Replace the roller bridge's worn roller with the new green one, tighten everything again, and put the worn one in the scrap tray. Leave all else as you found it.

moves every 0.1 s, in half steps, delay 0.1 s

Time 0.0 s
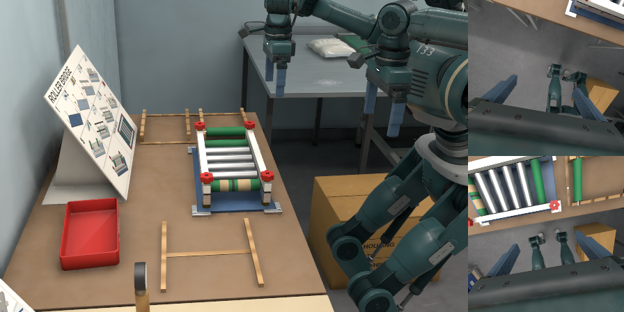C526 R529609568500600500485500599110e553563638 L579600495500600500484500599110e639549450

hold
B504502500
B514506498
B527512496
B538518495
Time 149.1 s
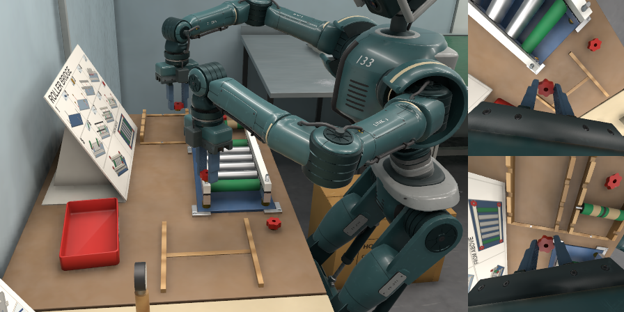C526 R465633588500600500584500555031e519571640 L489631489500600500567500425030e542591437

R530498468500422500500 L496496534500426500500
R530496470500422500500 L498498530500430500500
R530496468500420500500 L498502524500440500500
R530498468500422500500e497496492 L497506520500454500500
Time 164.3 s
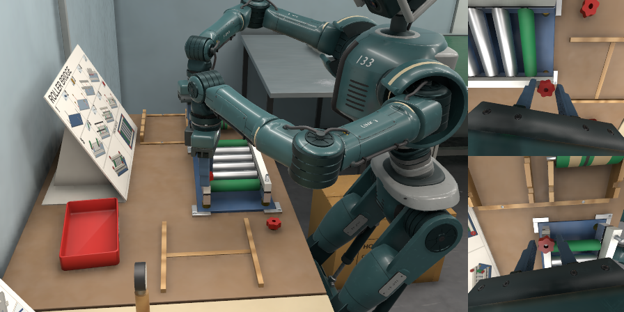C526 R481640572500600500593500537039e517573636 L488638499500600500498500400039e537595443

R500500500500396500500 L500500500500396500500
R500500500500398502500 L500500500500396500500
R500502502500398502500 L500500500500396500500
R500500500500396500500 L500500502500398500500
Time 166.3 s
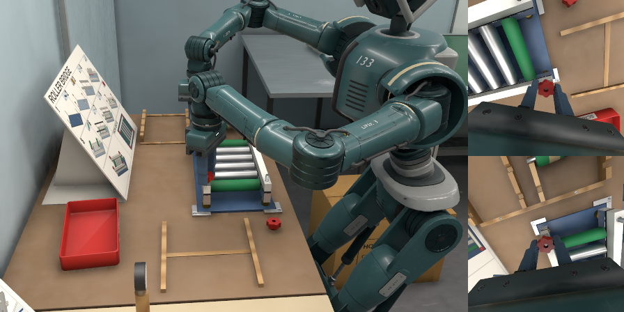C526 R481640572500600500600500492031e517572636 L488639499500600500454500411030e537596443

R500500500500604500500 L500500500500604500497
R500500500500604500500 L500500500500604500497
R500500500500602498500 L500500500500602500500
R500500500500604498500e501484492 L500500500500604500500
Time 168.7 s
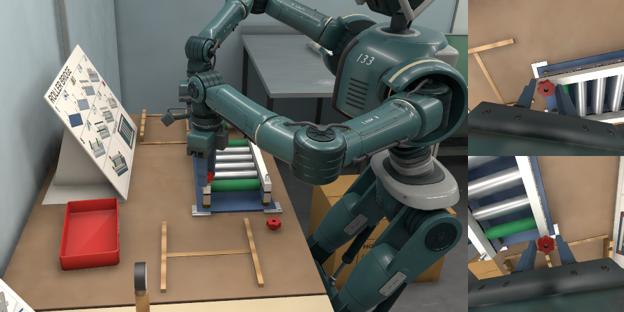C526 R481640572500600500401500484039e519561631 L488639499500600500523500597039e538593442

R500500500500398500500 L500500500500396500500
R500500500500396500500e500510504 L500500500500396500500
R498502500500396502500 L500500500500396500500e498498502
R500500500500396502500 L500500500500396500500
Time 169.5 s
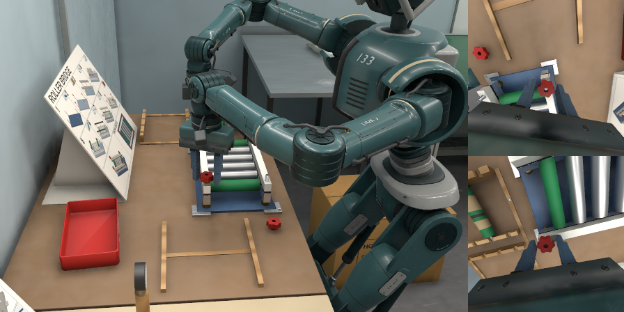C526 R481640572500600500517500401039e518567634 L488639499500600500403500523039e537594443

R500500500500396502500 L500500500500396500500
R500500500500396502500 L500500500500396500500
R500500500500396500500e502506502 L500500500500396500500
R500500500500396500500 L500500500500396500500e500494498
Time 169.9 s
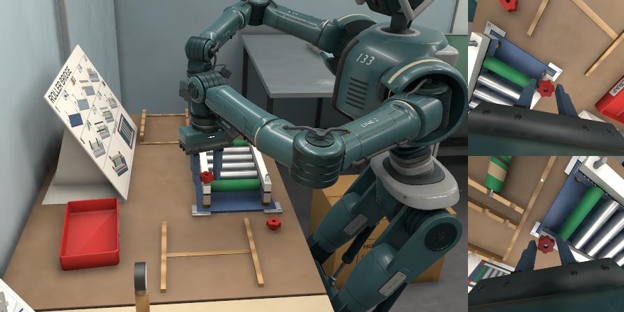C526 R481640572500600500582500443039e517570635 L488639499500600500416500446039e537595443

R500498500500398500500 L500500500500398500500
R500498500500396500500 L500498500500396500500
R500502500500396500500 L500500500500396500500
R500502500500396500500 L500500500500396500500
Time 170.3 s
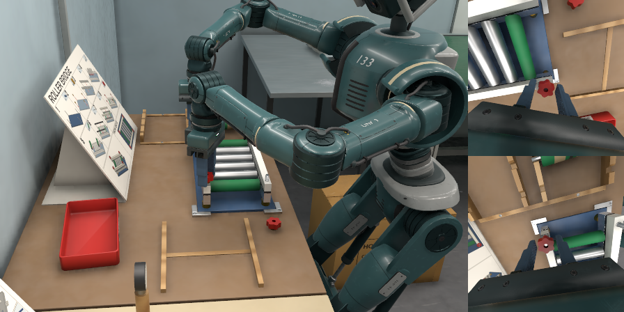C526 R481640572500600500598500519039e517572636 L488639499500600500479500402039e537595443

R500500500500396502500e500504502 L500500500500396500500
R500500502500398502500 L500500500498398500500
R500500500500396500500 L500500500500396498500
R500502500502396500500 L500500500500396498500
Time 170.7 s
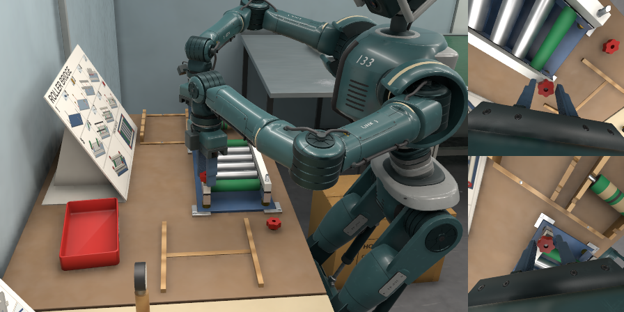C526 R481640572499600500556501583039e517574637 L488639499500600500555500416039e537596443

R500500500502398500500e498506498 L500502500500398500500
R500500500500396500500 L500500502500396500500
R500500500500406500489 L500500500500406500488
R500500500500462500500 L500500500500462500500
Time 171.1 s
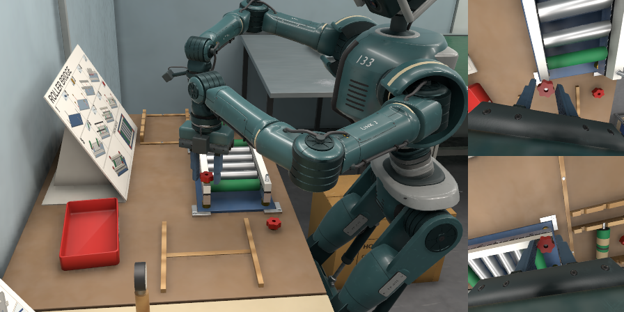C526 R481640572500600500480500598039e517576637 L488639499500600500598500480039e537597443

R500500500500524500500e502490500 L500500500500524500500
R500500500500570500500 L500500500500570500500
R500500500500594500500 L500500500500594500500
R500500500500604500496 L500500500500604500497
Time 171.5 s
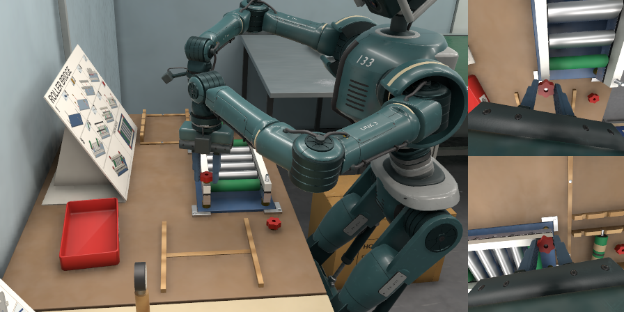C526 R481640572500600500486500599031e517576637 L488639499500600500597500474030e537597443

R500500500500604500500 L500500500500604500497
R500500500500604500500e502488498 L500500500500604500497
R500500500500604500500 L500500500500604500497
R500500500500604500500 L500500500500602500497
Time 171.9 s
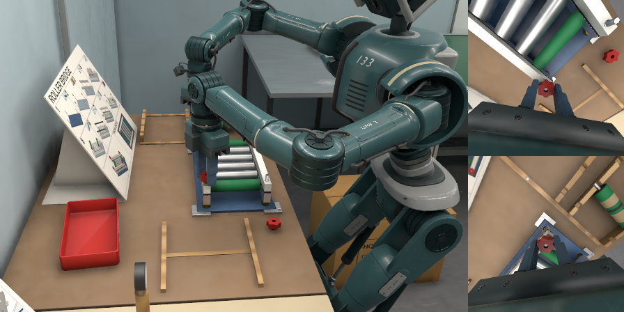C526 R481640572500600500561500580031e517574636 L488639499500600500549500413030e537596443

R500500500500602500500 L500500500500602500497
R500500500498604500500e502488498 L500500500500606500497
R500500500498604500500 L500500500500604500497
R500500500500604500500 L500500500500602500497
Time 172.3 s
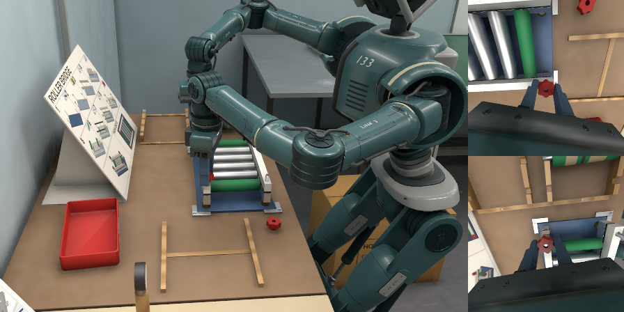C526 R481640572500600500599500513031e517572636 L488639499500600500473500404030e537596443

R500500500500604500500 L500500500500604500497
R500500500500602500500e502486496 L500500500502604500500
R500500500500602498500 L500500500502604500497
R500500500498604498500 L500500500500604500500
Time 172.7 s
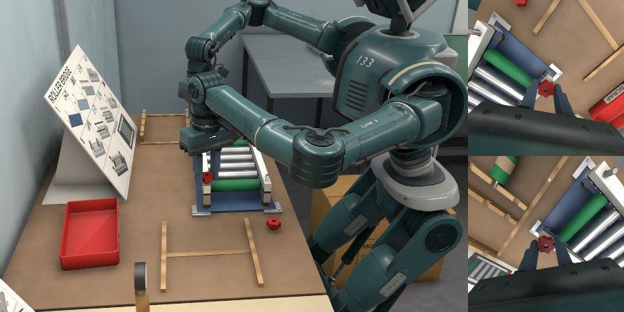C526 R481641572500600500579501439031e517570635 L488639499500600500413500452030e537595443

R500500500498604500500 L500500500500604500500
R500500500500604500500e504482496 L500500500500602500500
R500500500500604500500 L500500500500604500500
R500500500500604500500 L500500500500604500500
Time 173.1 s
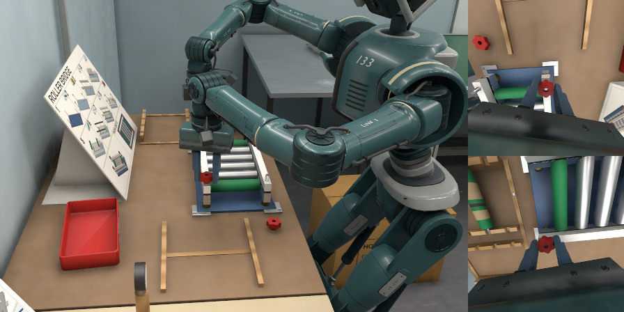C526 R481641572500600500512500401031e518567634 L488639499500600500404500527030e537594443

R500500500500604498500 L500500500500604500497
R500500500500604498500 L500500500500604500497
R500500500500604500500 L500500500500604500497
R500500500500604500500e503480492 L500500500500604500497
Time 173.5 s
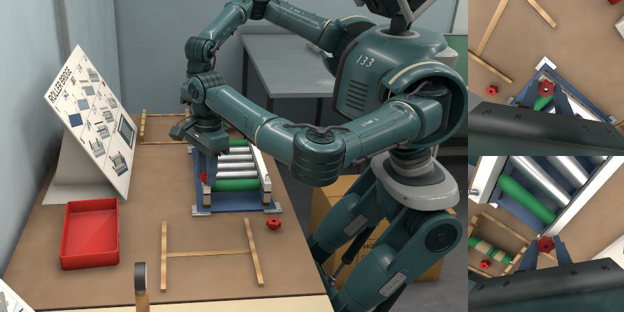C526 R481641572500600500438500421031e518565633 L488639499500600500452500588030e537594443

R500500500500604500500 L500500500500604500497
R500500500500604500500 L500500500500604500497
R500500500500598500500 L500500500500598500500
R500500500500560500500 L500500500500560500497
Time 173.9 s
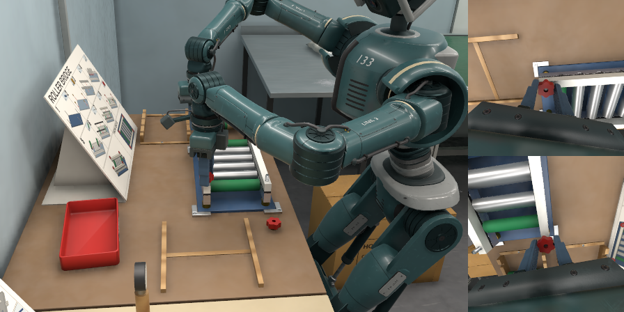C526 R481641572500600500401500489031e519561631 L488639499500600500529500596030e537594443

R500500500500520500500 L500500500500522500497
L500500500500504500497
L500500500500500500497
R500500500500496500510 L500500500500496500509
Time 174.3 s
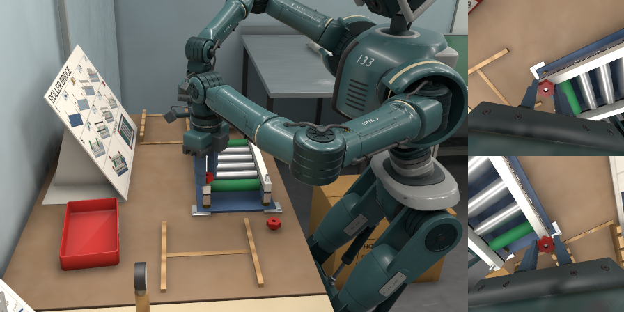C526 R481641572500600500401500516031e519560631 L488639499500600500554500584030e537593443

R500500500500478500508 L500500500500476500500
R500500500500454500500 L500500500500454500500
R500500500500428500500 L500500500500428500500
R498498500500408500500 L500500500500406500500e500498500
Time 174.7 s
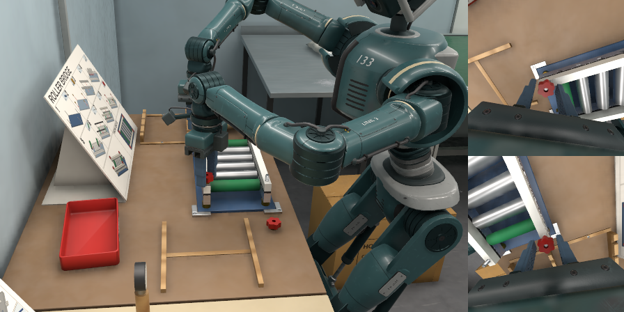C526 R481641572500600500400500498041e519561631 L488639499500600500538500593039e537594443

R500500500500398500500 L500500500500398500500
R500500500500396502500 L500500500500396500500
R500500500500396500500e500512506 L500500500500396500500
R500500500500396500500 L500500500500396500500
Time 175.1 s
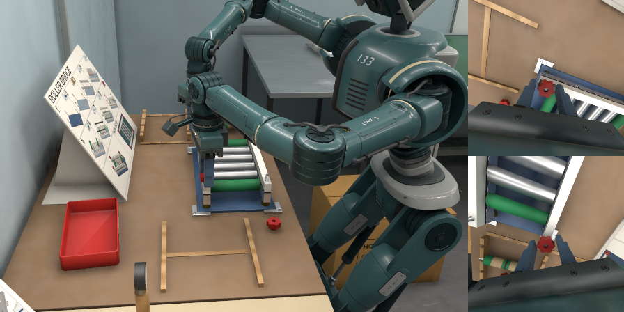C526 R481641572500600500428500431039e518564633 L488639499500600500465500594039e537594443

R500500500500396500500 L500500500500396500500e502498498
R500500500500398500500 L500500500500398500500
R500500500500396502500 L500500500500396500500
R500502500500396502500 L500500500500396500500
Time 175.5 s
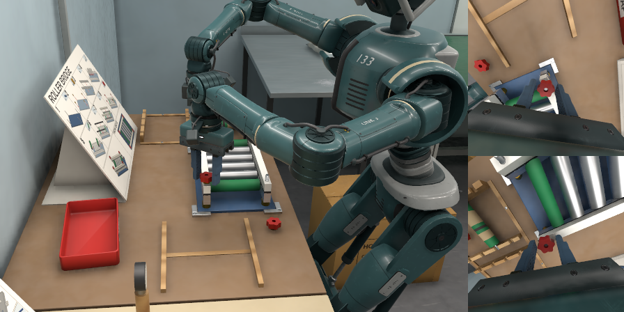C526 R481640572500600500498500400039e518567634 L488639499500600500409500541039e537594443

R500500500500398500500 L500500500500398500500
R500500500500396500500e500508502 L500500500500396500500
R500500500500396500500 L500500500500396500500
R500500500500398500500 L500500500500398500500
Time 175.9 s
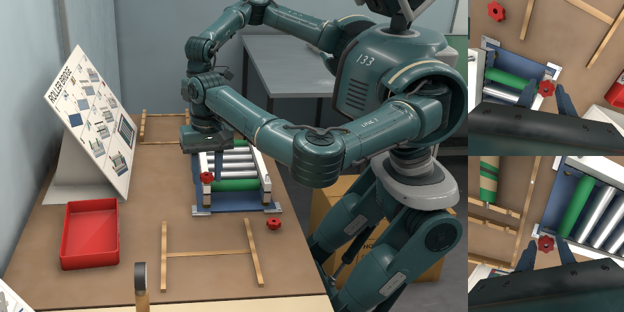C526 R481641572500600500577500436039e517570635 L488639499500600500411500455039e537595443

R500500500500396500500 L500500500498396500500e500498500
R500500500500396500500 L500500500498396500500
R500500500500396500500 L500500500500396500500
R500500500500396502500e500504502 L500500500500396500500
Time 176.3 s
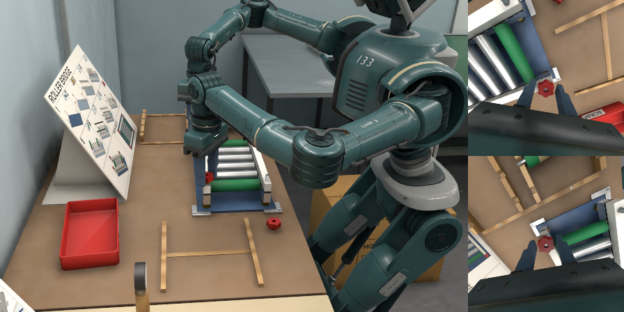C526 R481640572500600500600500499039e517572636 L488639499500600500460500408039e537595443

R500500500500398502500 L500500500500398500500
R500500500500396500500 L500500500500396500500
R500500500500396500500 L500500500500396500500
R500500500500396500500e500504502 L500500500500396500500
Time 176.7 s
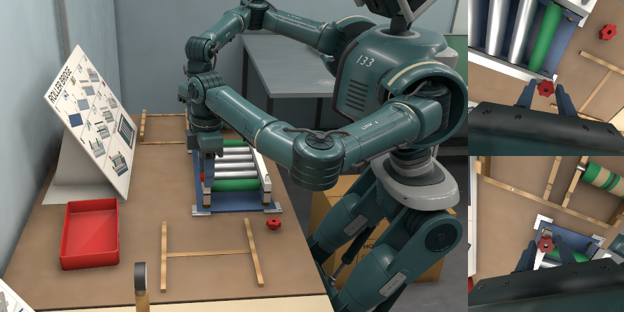C526 R481640572500600500571500571039e517574636 L488639499500600500537500407039e537596443

R500500500500396500500 L500500502500396500500
R500500500500398500500 L500500500500398500500
R500502500500396500500 L500500500500396500500
R500500500500408502485 L500500500500406498485
